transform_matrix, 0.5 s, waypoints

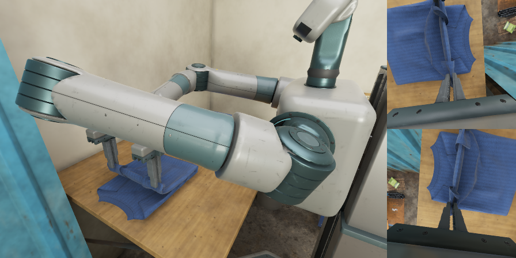R 462 179 93, 0 0 -100, 0 -100 0, 8. L 680 179 93, -1 0 -100, 0 100 0, 9. Base. Camera 61 584 538, 48 -78 -41, -85 -52 -1
right matrix: 1.000 0.003 -0.004 0.462 0.003 -1.000 0.000 0.179 -0.004 0.000 -1.000 0.093; gripper: 0.008
left matrix: -1.000 0.002 -0.008 0.680 0.002 1.000 -0.002 0.179 0.008 -0.002 -1.000 0.093; gripper: 0.009
base: 0.000 0.000 0.000

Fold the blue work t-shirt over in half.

right matrix: 1.000 0.002 -0.002 0.462 0.002 -1.000 0.003 0.200 -0.002 -0.003 -1.000 0.036; gripper: 0.004
left matrix: -1.000 0.013 -0.003 0.681 0.013 1.000 0.001 0.201 0.003 0.001 -1.000 0.036; gripper: 0.008
